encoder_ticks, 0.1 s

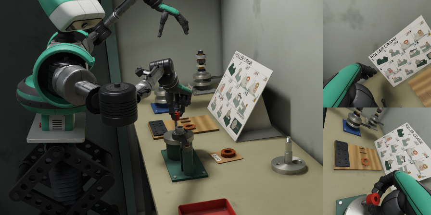R joints 86 66 -80 133 75 -58 20, 401 -97 158, -2 0 -100, 64 77 -1, 20, tips 16 27 125, 24 64 125, 6 62 125, -10 43 56, -22 42 51. L joints 105 71 -60 112 82 -94 38, 479 295 385, 0 -1 -100, -100 1 -1, 96, tips 15 12 123, 21 -106 124, 4 -106 125, -13 -107 122, -28 -104 102. Torso joints 230. Base. Camera 169 -1478 660, 12 94 -32, 98 -16 -8
3031,2802,1135,3564,2906,1392,2272,20,16,27,125,24,64,125,6,62,125,-10,43,56,-22,42,51,3242,2858,1365,3320,2983,981,2476,96,15,12,123,21,-106,124,4,-106,125,-13,-107,122,-28,-104,102,230,0,0,2048

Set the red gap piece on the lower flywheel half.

3015,2802,1126,3561,2886,1406,2271,5,15,39,122,23,60,124,6,54,122,-11,43,56,-21,42,51,3242,2856,1364,3318,2982,981,2476,96,15,12,123,21,-106,124,4,-106,125,-13,-107,122,-28,-104,102,230,0,0,2048
